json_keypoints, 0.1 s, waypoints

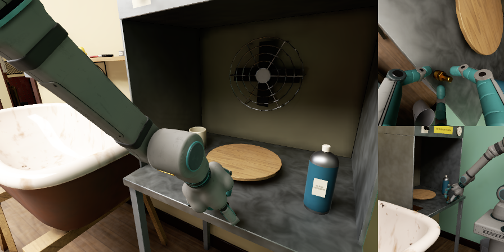R 511 -85 36, 60 -2 -80, 37 -88 30, 48, tips 0 -34 179, 29 17 178, -29 17 178. Camera 69 -299 431, 77 55 -32, 56 -82 -5
{"arm": {"points": [439.4, -82.5, 132.3, 498.5, -55.3, 25.8, 523.7, -115.0, 46.3], "thumb": [0.0, -34.1, 178.8], "index": [28.9, 16.7, 178.4], "middle": [-29.5, 16.8, 178.4]}}

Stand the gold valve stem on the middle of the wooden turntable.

{"arm": {"points": [439.7, -81.5, 131.9, 500.2, -57.7, 26.6, 522.6, -110.8, 44.9], "thumb": [0.0, -29.1, 178.8], "index": [25.9, 14.7, 178.4], "middle": [-26.5, 14.8, 178.4]}}
